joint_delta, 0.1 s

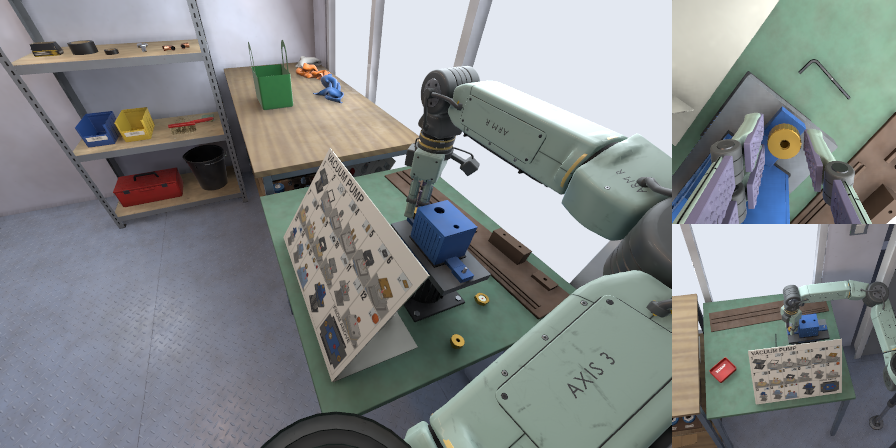R joints 68 113 -87 89 -67 93 143, 728 -185 197, 0 1 -100, 86 -50 0, 31. Torso joints 609. Base. Head 0 42. Camera 240 0 586, 74 0 -67, 0 -100 0

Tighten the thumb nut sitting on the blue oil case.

R500500500500500500500508 B500500500
